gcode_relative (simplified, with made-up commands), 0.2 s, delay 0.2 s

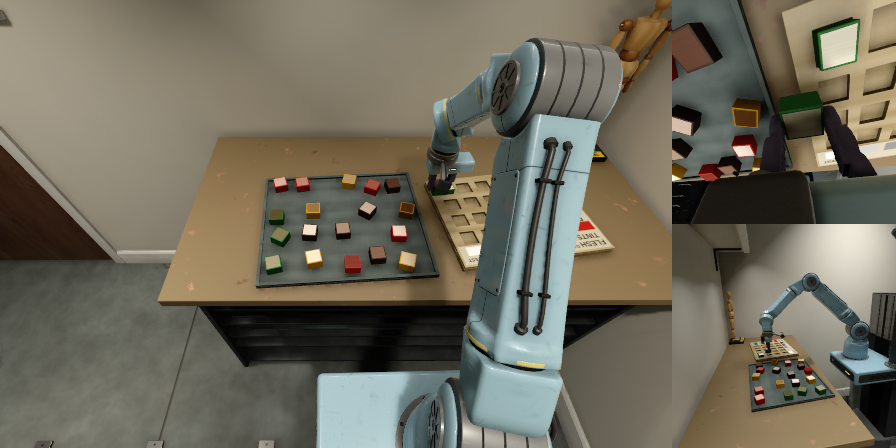R 606 -76 87, 0 -1 -100, 6 -100 1, 35. Base. Camera 16 183 661, 63 -1 -78, -2 -100 0

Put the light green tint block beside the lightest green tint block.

G91 G1 X17.4 Y-32.3 Z-6.9 A-0.2 B-0.2 C0.8 S0.0
